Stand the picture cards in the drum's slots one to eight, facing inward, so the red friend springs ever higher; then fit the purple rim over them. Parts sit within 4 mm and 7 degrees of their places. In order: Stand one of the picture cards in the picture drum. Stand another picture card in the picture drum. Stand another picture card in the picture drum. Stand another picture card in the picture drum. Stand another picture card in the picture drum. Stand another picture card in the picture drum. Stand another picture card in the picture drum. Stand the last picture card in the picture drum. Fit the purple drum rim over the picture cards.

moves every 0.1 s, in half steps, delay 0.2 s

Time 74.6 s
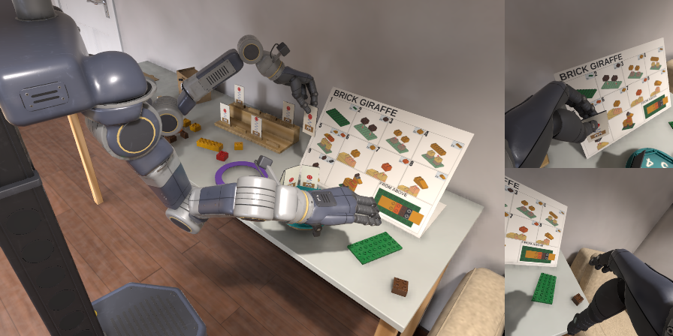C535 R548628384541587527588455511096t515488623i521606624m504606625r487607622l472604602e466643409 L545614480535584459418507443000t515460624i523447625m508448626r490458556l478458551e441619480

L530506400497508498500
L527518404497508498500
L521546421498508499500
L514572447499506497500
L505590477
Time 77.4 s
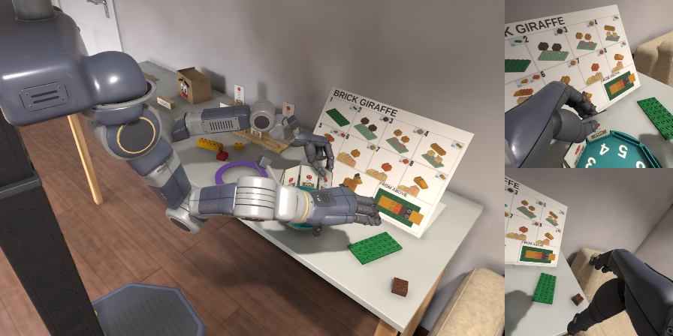C535 R548628384541587527588455511096t515488623i521606624m504606625r487607622l472604602e466643409 L553647453536585462414514450000t515460624i524447625m507449625r490457555l478458551e436627469

L480502509506466502500
L479500511504464500500
L477500509503464499500
L477500509501464498500
L476500508501462498500
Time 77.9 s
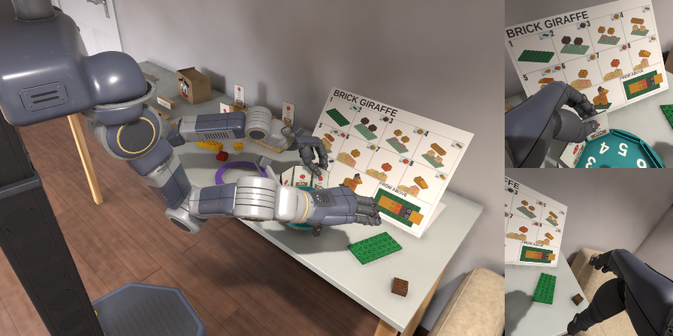C535 R548628384541587527588455511096t515488623i521606624m504606625r487607622l472604602e466643409 L549648455544587479433516427000t515460624i524447625m507449625r490457555l478458551e434628464

L475498506503462499500
L476498504503464499500
L479498503503468499500
L481498500503472499500
L487498499501484498500
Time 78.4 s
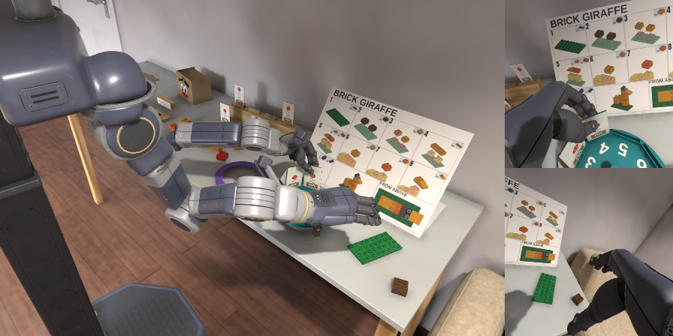C535 R548628384541587527588455511096t515488623i521606624m504606625r487607622l472604602e465643409 L544648458549587496461518410000t515460624i524447625m507449625r490457555l478458551e434627459

Lt500484494i499505498
hold
hold
hold
hold
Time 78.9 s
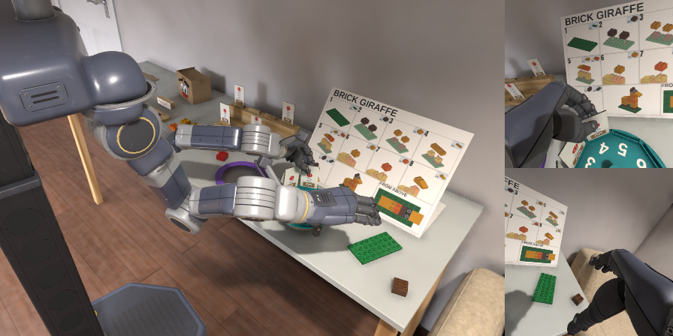C535 R548628384541587527588455511096t515488623i521606624m504606625r487607622l472604602e465643409 L542648458550587500468519407000t515460624i524446625m507449625r490457555l478458551e435626458

L498500499
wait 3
L496498502500496500500t500492497i499503499m499505497
L494498501500494500500t499500500i500501500m500501500
L493498500500496500500t500502500i500498500m500499500
L494496501500496500500t500502500i500497500m500497500
